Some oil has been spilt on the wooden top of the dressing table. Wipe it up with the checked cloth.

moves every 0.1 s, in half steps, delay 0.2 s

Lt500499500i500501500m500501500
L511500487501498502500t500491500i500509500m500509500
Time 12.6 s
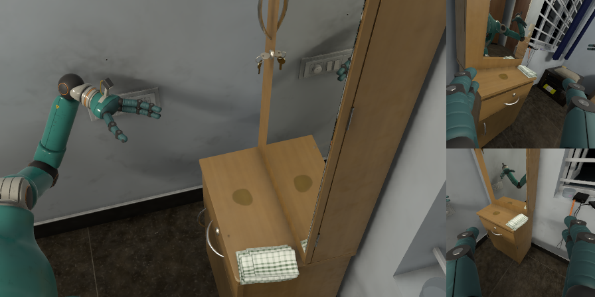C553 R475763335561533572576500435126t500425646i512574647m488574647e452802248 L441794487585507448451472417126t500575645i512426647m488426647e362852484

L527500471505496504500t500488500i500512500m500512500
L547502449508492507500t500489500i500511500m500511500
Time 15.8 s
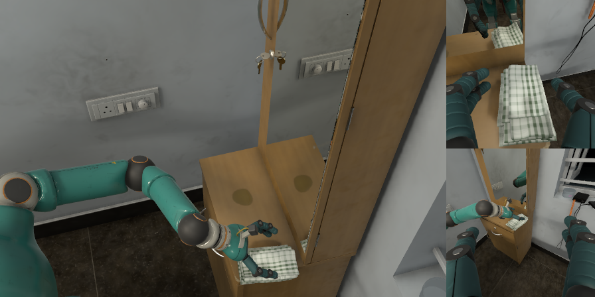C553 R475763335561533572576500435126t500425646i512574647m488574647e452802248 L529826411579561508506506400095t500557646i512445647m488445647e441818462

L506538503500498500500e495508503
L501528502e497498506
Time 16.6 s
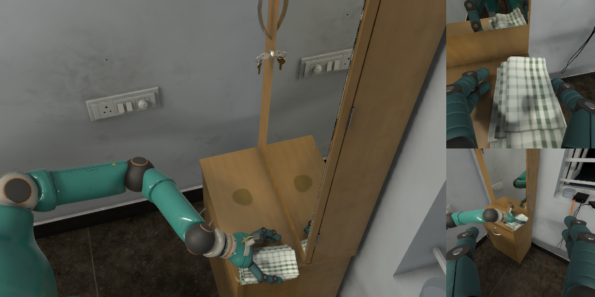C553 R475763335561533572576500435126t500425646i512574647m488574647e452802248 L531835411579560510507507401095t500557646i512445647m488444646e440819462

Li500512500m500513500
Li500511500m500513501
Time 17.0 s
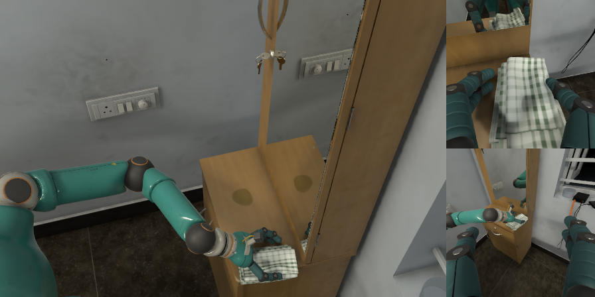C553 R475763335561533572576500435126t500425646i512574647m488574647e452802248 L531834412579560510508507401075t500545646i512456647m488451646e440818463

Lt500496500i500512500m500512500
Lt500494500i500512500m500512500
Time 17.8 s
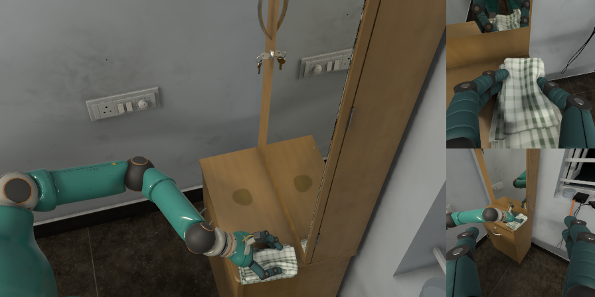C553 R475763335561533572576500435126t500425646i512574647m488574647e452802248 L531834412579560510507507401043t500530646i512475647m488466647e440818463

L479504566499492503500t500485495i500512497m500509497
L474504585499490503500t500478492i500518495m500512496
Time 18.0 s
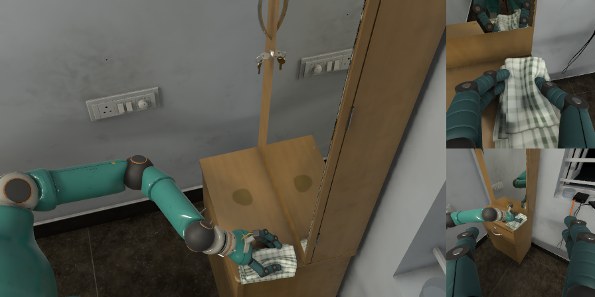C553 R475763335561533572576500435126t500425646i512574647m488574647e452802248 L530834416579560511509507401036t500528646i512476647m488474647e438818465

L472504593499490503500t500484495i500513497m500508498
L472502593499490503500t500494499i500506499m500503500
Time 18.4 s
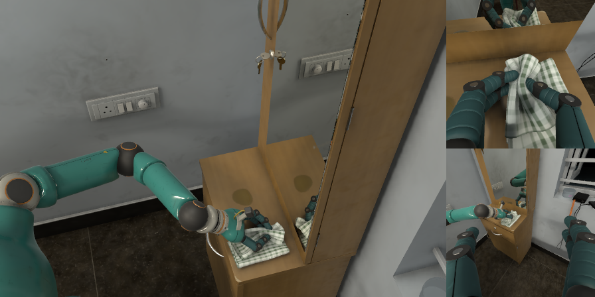C553 R475763335561533572576500435126t500425646i512574647m488574647e452803248 L524834434578561516516506401008t500512641i512490644m488483643e429818478

L476502582499490503500t500503502m500497502
L478504567499492503500t500502502i500499501
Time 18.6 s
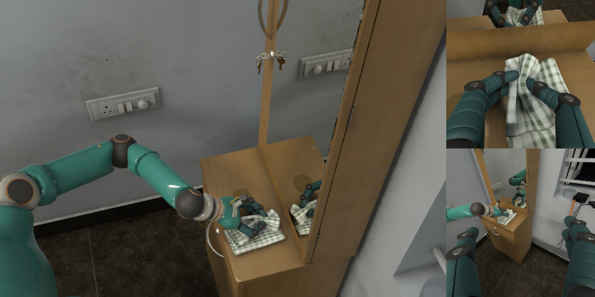C553 R475763335561533572576500435126t500425646i512574647m488574647e452803248 L521834444576562519520506402011t500514643i512489645m488483644e424817483

L471504550t500502501m500497502
L460504540m500497502
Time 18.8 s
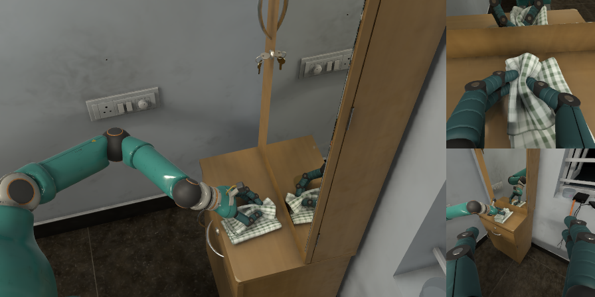C553 R475763335561533572576500435126t500425646i512574647m488574647e452803248 L518834451575562521523506403013t500515644i512488645m488482645e420816487

L460504552i500499501
L468504570
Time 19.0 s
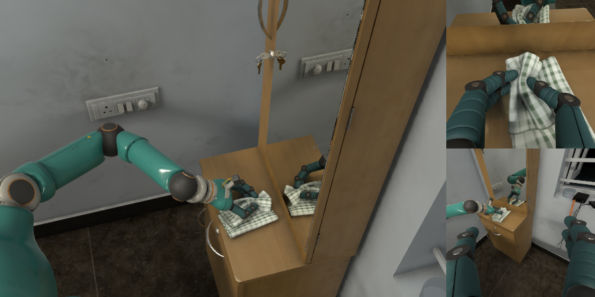C553 R475763335561533572576500435126t500425646i512574647m488574647e452803248 L514834455575562522523506403014t500516644i512488645m488482645e416815491

L485506577t500501501m500497501
L502506570
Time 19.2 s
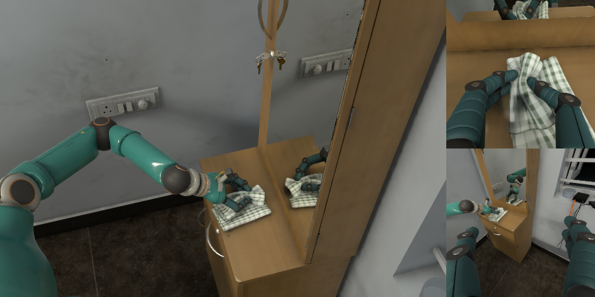C553 R475763335561533572576500435126t500425646i512574647m488574647e452803248 L510834463575562522523506403015t500517645i512487646m488482645e409813496

L520506548m500496501
L534506520
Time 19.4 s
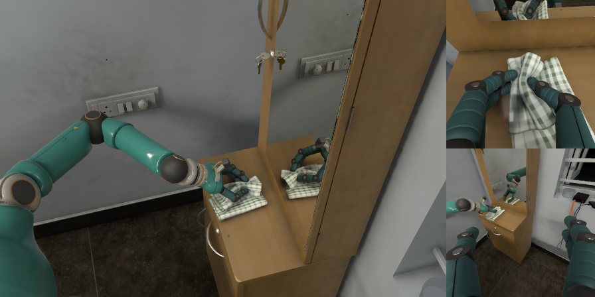C553 R475763335561533572576500435126t500425646i512574647m488574647e452803248 L510834470575562522523506403016t500518645i512487646m488483645e405811498

L541506484
L543506453
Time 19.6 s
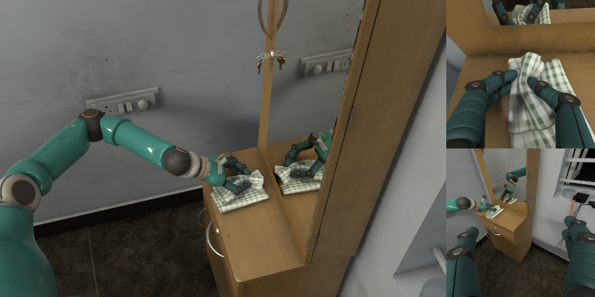C553 R475763335561533572576500435126t500425646i512574647m488574647e452802248 L513834473575562522523506403016t500518645i512487646m488481645e406811498

L534506429
L519506419
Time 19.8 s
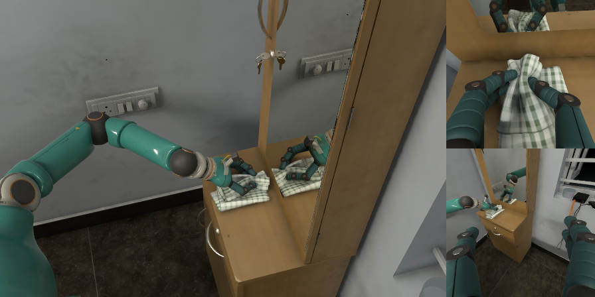C553 R475763335561533572576500435126t500425646i512574647m488574647e452802248 L518833469575562522523506403018t500517645i512487646m488477646e412812494

L500506425
L482506443
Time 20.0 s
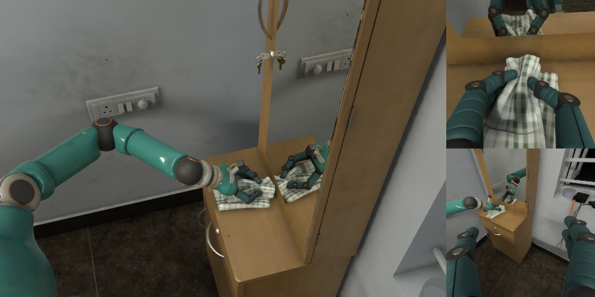C553 R475763335561533572576500435126t500425646i512574647m488574647e452802248 L520833461575562522524506403019t500517645i512487646m488475647e417814490

L467506477
L460506511
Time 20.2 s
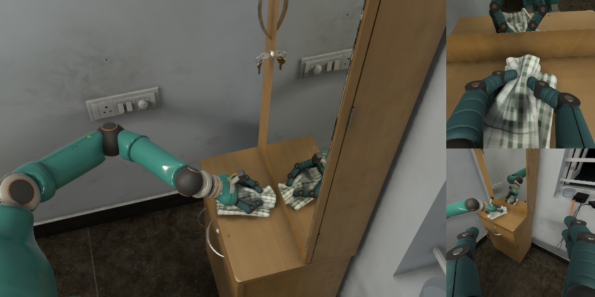C553 R475763335561533572576500435126t500425646i512574647m488574647e452802248 L518834455575562522523507403019t500517645i512487646m488475647e419815489

L461506545
L469506568
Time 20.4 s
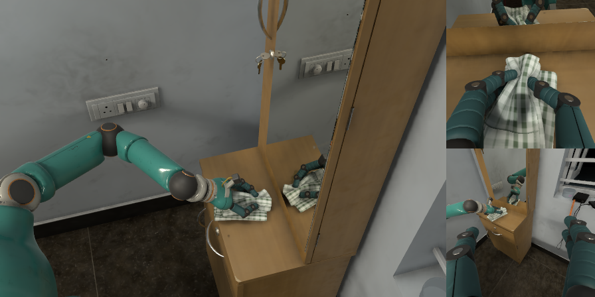C553 R475763335561533572576500435126t500425646i512574647m488574647e452802248 L514834456575562522523506403018t500518645i512487646m488479646e416815491

L483504576
L500504571
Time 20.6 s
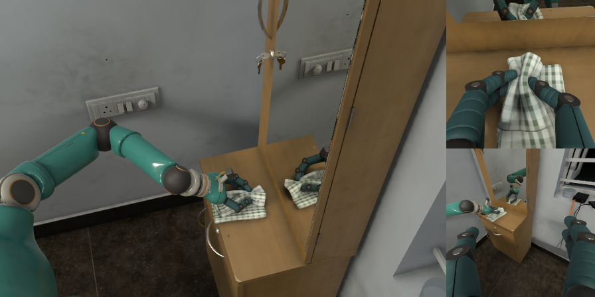C553 R475763335561533572576500435126t500425646i512574647m488574647e452803248 L511834462575562522523506403017t500518646i512487646m488481645e410813495

L521506550
L534506520
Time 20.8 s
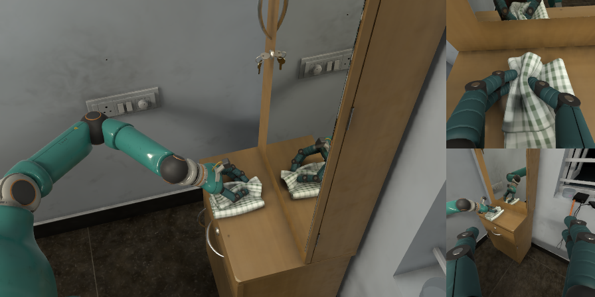C553 R475763335561533572576500435126t500425646i512574647m488574647e452803248 L510834470575562522523506403017t500518646i512487646m488481645e405811498

L541506484
L542506452
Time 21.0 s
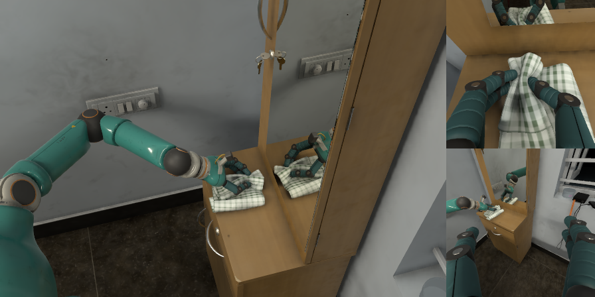C553 R475763335561533572576500435126t500425646i512574647m488574647e452802248 L513834473575562522523506403017t500518646i512487646m488481645e406811498

L533506427
L519506419
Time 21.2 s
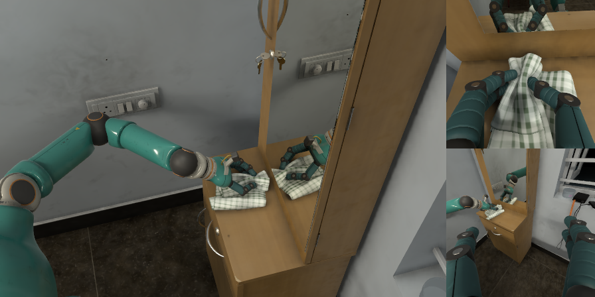C553 R475763335561533572576500435126t500425646i512574647m488574647e452802248 L518833469575562522523506403019t500518645i512487646m488477646e412813494

L501506427
L485506444
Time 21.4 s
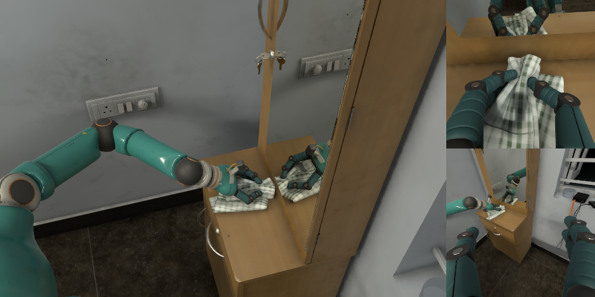C553 R475763335561533572576500435126t500425646i512574647m488574647e452802248 L520833461575562522524506403019t500518645i512487646m488475647e417815490

L486506467
hold
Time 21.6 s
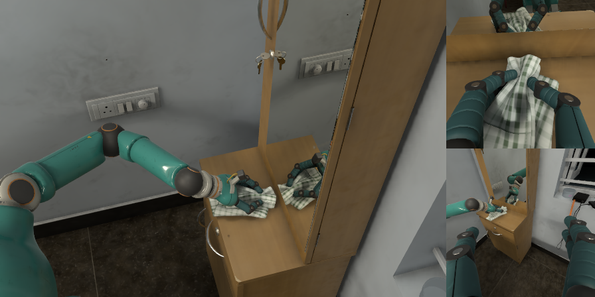C553 R475763335561533572576500435126t500425646i512574647m488574647e452802248 L519834455575562522524507403019t500518645i512487646m488475647e419816488

hold
hold
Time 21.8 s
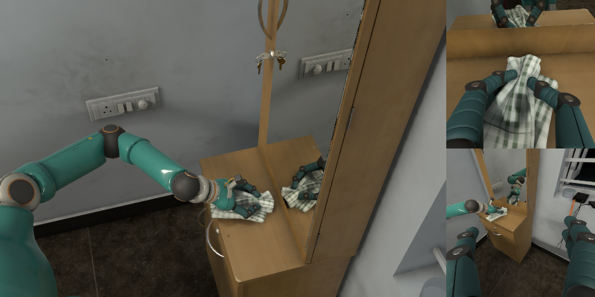C553 R475763335561533572576500435126t500425646i512574647m488574647e452802248 L518834454575562522523507403020t500518645i512487646m488475647e419816488

L494504506
L485504518
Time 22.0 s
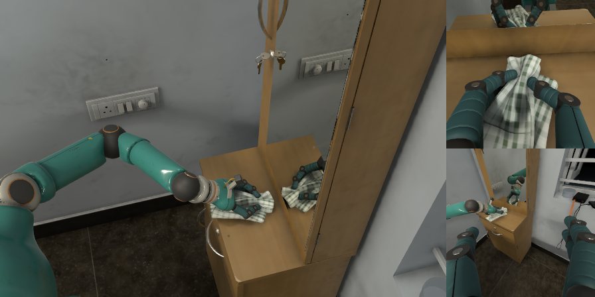C553 R475763335561533572576500435126t500425646i512574647m488574647e452802248 L518834454575562522523507403020t500518645i512487646m488475647e419816488

L477504529
L473504538
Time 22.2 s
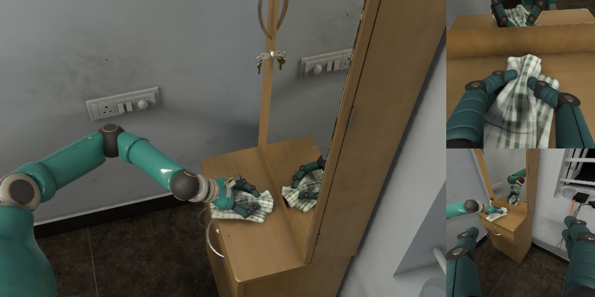C553 R475763335561533572576500435126t500425646i512574647m488574647e452802248 L516834455575562522523506403018t500518646i512487646m488479646e417815490

L470504558
L470504578
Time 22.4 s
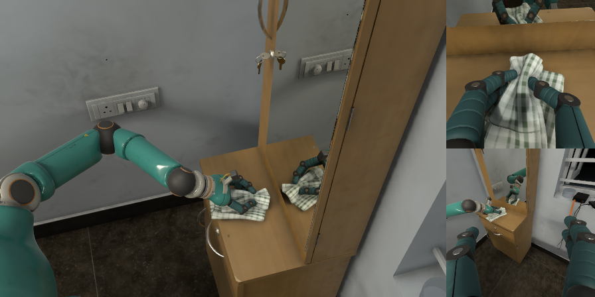C553 R475763335561533572576500435126t500425646i512574647m488574647e452802248 L514834459575562522523506403017t500518646i512487646m488480646e413815493

L482504583
L500504575
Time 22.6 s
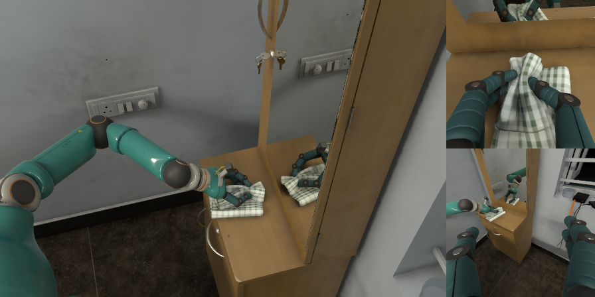C553 R475763335561533572576500435126t500425646i512574647m488574647e452802248 L510834467575562522523506403017t500518646i512487646m488481645e407812497

L519504551
L533504523
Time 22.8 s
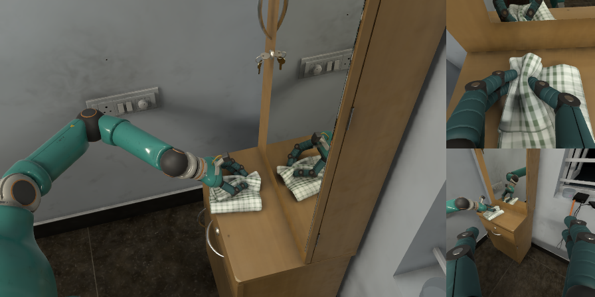C553 R475763335561533572576500435126t500425646i512574647m488574647e452803248 L510834475575562522523506403017t500518646i512487646m488481645e402810500

L542504481
L544504448
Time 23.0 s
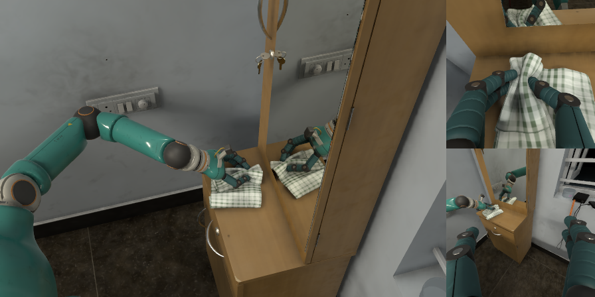C553 R475763335561533572576500435126t500425646i512574647m488574647e452802248 L513833478575562522523506403017t500518646i512487646m488480645e404810499

L534504422500500500500
L521504413
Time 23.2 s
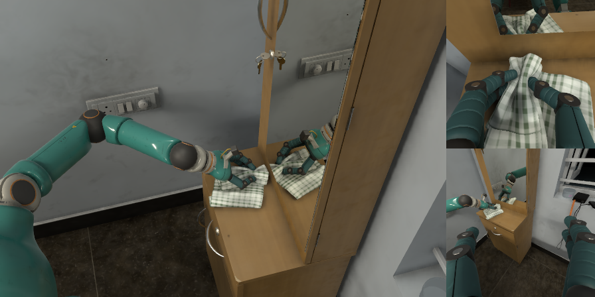C553 R475763335561533572576500435126t500425646i512574647m488574647e452802248 L517833474575562522523506403018t500518646i512487646m488477646e409812496

L500504422
L482504443
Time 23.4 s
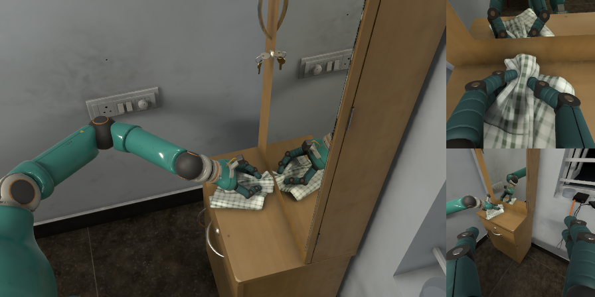C553 R475763335561533572576500435126t500425646i512574647m488574647e452802248 L520833465575562522524506403019t500518646i512487646m488476647e415814492

L468504479
L461504512
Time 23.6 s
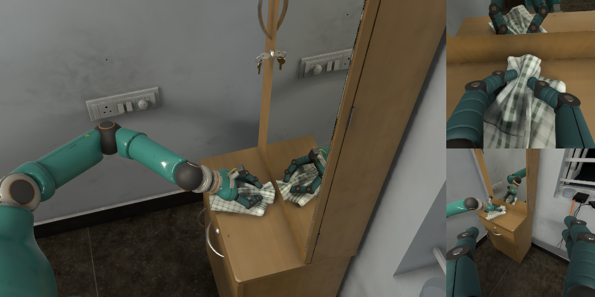C553 R475763335561533572576500435126t500425646i512574647m488574647e452802248 L518833459575562523524507403019t500518646i512487646m488476647e417815490

L461504549
L466504571
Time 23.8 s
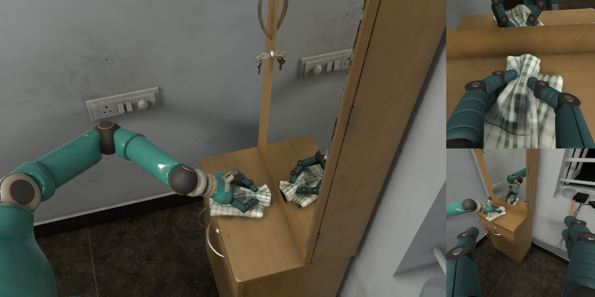C553 R475763335561533572576500435126t500425646i512574647m488574647e452802248 L514834460575562522523507403018t500518646i512487646m488479646e413815493

L483504580
L500504575
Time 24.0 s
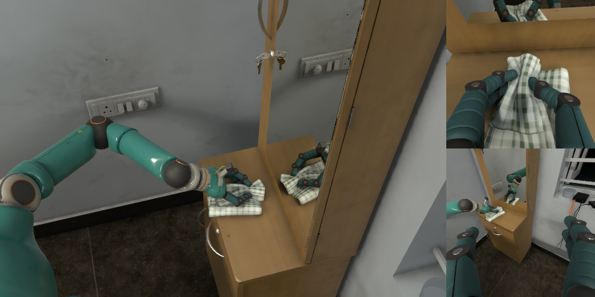C553 R475763335561533572576500435126t500425646i512574647m488574647e452803248 L510834467575562522523506403017t500518646i512487646m488480646e407813497

L519504551
L534504520
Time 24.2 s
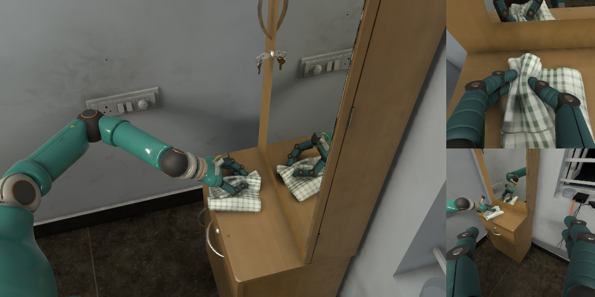C553 R475763335561533572576500435126t500425646i512574647m488574647e452803248 L510834475575562522523506403017t500518646i512487646m488481645e402811499

L542504481
L544504448
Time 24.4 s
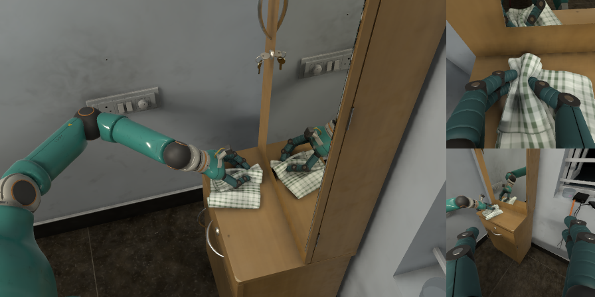C553 R475763335561533572576500435126t500425646i512574647m488574647e452802248 L513833478575562522523506403017t500518646i512487646m488480645e404811499

L534504424
L519504414
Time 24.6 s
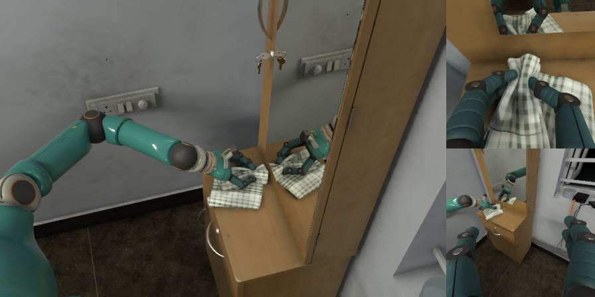C553 R475763335561533572576500435126t500425646i512574647m488574647e452802248 L517833473575562522524506403018t500518646i512487646m488477646e409812496

L500504422
L484504442
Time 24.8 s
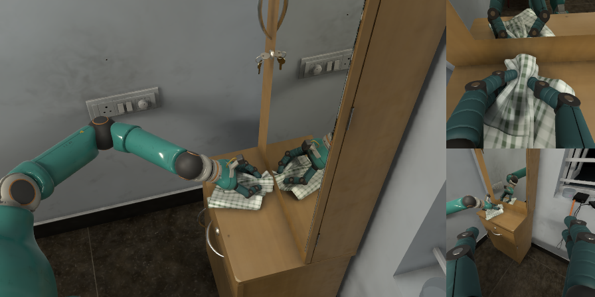C553 R475763335561533572576500435126t500425646i512574647m488574647e452802248 L520833465575562522524507403019t500518646i512487646m488476647e415814492

L469504476
L460504511
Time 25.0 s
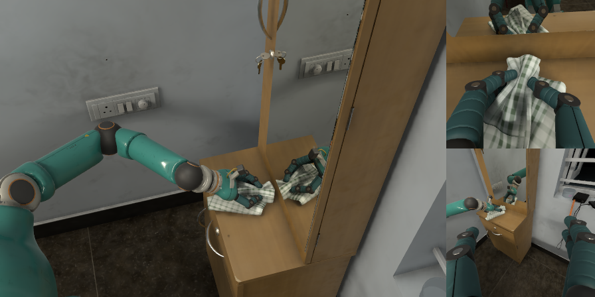C553 R475763335561533572576500435126t500425646i512574647m488574647e452802248 L518833459575562523524507403019t500518646i512487646m488476647e417816490

L461504549e447480541
L467504573
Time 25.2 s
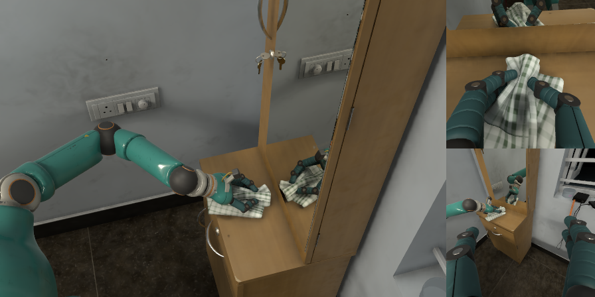C553 R475763335561533572576500435126t500425646i512574647m488574647e452802248 L514834460575562522523507403018t500518646i512487646m488479646e413815492

L482504583
L500504575
